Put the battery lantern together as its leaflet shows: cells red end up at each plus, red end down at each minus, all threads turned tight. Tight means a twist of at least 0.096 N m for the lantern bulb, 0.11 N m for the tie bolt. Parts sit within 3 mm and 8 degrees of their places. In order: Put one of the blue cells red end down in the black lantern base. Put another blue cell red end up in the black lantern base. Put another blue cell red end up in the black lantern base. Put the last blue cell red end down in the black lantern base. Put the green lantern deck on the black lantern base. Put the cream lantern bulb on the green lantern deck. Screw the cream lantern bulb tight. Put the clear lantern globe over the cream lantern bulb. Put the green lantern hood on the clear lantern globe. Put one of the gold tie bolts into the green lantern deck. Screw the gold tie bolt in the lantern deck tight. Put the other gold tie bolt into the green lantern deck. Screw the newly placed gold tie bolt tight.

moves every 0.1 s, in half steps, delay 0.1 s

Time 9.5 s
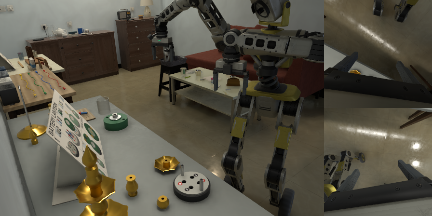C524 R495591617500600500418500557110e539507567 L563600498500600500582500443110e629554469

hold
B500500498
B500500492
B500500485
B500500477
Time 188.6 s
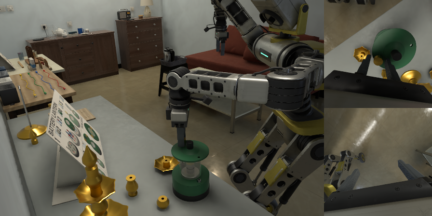C524 R583591642500600500498500600110e567507577 L509616433501600500484500401040e567559391

L523446525499512502500e507472498
L543446544499522502500
L548452547500524500500
L543462544500524500500
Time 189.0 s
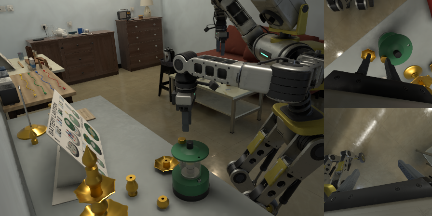C524 R583591642500600500498500600110e567507577 L515604440500600500473500404040e568554391

L531474533500518500500
L522484522501512498500
L511492512
hold
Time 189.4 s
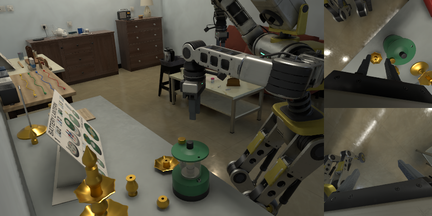C524 R583591642500600500498500600110e567507577 L522599446500600500461500408040e568551391

hold
hold
B500500495
B500500483
B500500471
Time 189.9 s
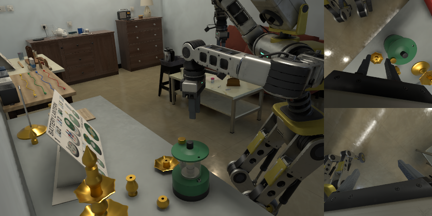C524 R584591642500600500499500600110e568507578 L521599447500600500460500408040e567551392

L499500502 B500500470
R502500501 B500500482
R500500500 B503500492
B510500490
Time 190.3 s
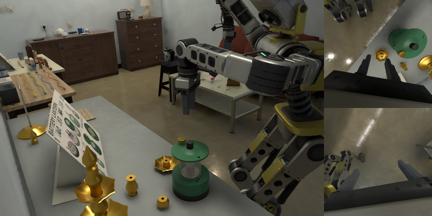C524 R594591645500600500506500600110e574507582 L517599455500600500454500411040e559551397

B519500481
B528499470
R500500500 B536499461
B543498453
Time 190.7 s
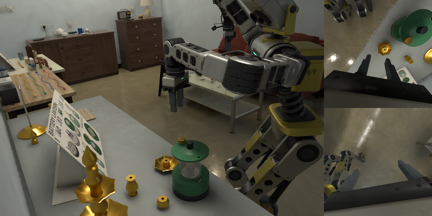C524 R595591648500600500513500599110e570507586 L504599464500600500448500415040e545551401

B550498446
B556497440
B560496435
L500500502 B563496431
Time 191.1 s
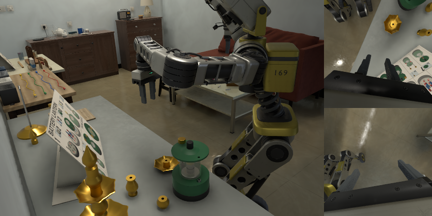C524 R597591654500600500530500595110e563507596 L476599489500600500434500425040e508551419

R502502502 L500500504 B566496427
B568495426
B568495426
B567495427
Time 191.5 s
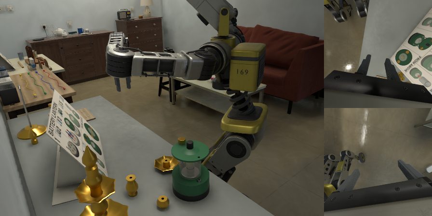C524 R602591662500600500551500586110e556507613 L447599528500600500419500442040e463551452

B565496429
B561496433
B557496437
B552497443
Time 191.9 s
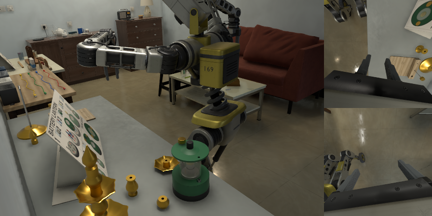C524 R608591668500600500568500573110e553507630 L428599570500600500408500461040e427551494

B546498450
L501500497 B538499458
B530499466
R499500498 L501498497 B522499475
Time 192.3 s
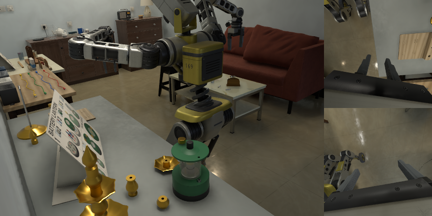C524 R614591671500600500578500562110e553507643 L421599601500600500403500475040e407551528

B514500485
R498498501 L499500496
L499500496
hold
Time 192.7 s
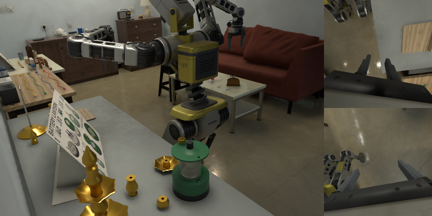C524 R615591672500600500580500559110e553507647 L420599609500600500402500478040e402551540

hold
hold
hold
hold
L491504494500486500511
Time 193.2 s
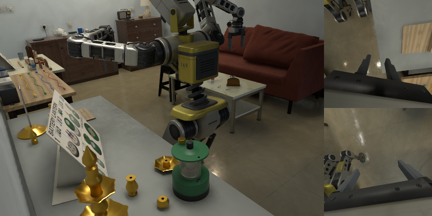C524 R615591672500600500580500560110e553507647 L420599608500600500402500478040e402551539

L478508487500468500500
L465512479500450500500
L455514473500436500500
L451516471500428500500
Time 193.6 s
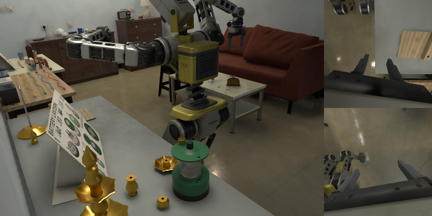C524 R615591672500600500580500560110e553507647 L414601605500600500413500451051e401553533

L450516470500424500500
L450516470500424500500
L450516470500426500500e503504463
L450516470500426500500e503504468
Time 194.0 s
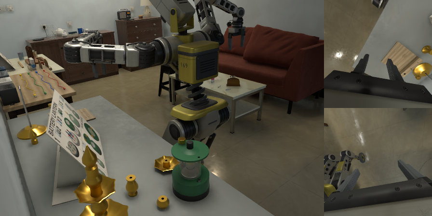C524 R615591672500600500580500560110e553507647 L404604599500600500448500415051e401556527

L449516471500426500500e504504472
L450516470498426501500
L450516470498426501500
L450516470500426500500
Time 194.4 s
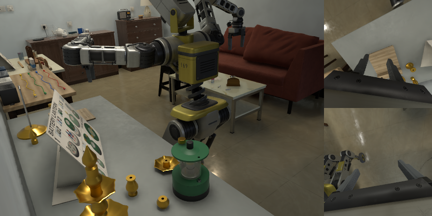C524 R615591672500600500580500560110e553507647 L393608592500600500503500400051e402556521

L449518468500424500500
L450516470500424500500
L449516471500426500500
L449516471500426503500
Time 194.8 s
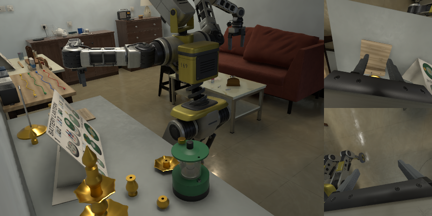C524 R615591672500600500580500560110e553507647 L382612585501600500557500418051e403559517

L450516470500426503500
L450516470500426500500
L450516470500426500500e500500497
L450516470500426500500e502496496
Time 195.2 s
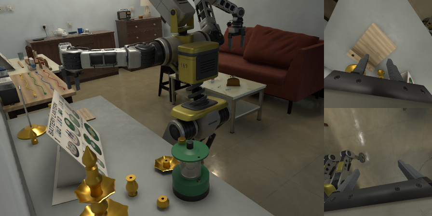C524 R615591672500600500580500560110e553507647 L371615579500600500593500463051e403560514

L449516471501426502500
L450518470500426500500
L450516470500426500500
L449516471498426501500
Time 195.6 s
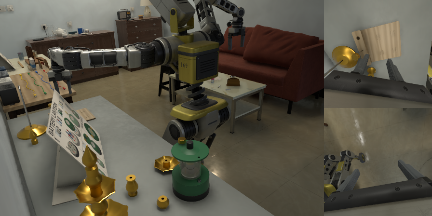C524 R615591672500600500580500559110e553507647 L359619572501600500598499519051e403561515

L451516471498426501500
L457514475498434501500
L463512477501446502500
L473508483501460502500
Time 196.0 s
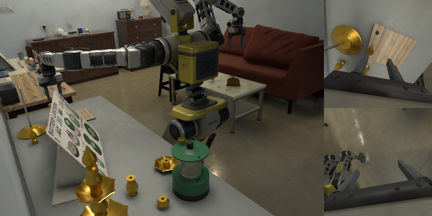C524 R615591672500600500580500560110e553507647 L349623565501600500573500568051e402562518

L482506489500474500500
L492504496498488501500
hold
L500498500
